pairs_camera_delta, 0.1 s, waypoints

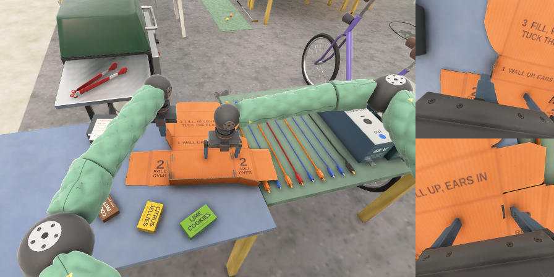R 53 65 942, -5 66 75, 100 -2 8, 110. L -172 -23 921, -6 66 75, 100 -2 9, 0. Base. Camera 759, 5 -66 -75

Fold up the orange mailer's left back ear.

R: position x=+0 y=+9 z=+8 rotation rx=-0.2 ry=-0.5 rz=-0.6 grip=+1 | L: position x=+29 y=+4 z=+8 rotation rx=+0.0 ry=+0.2 rz=-0.2 | base forward=+0 left=+0 turn_left=+0.1
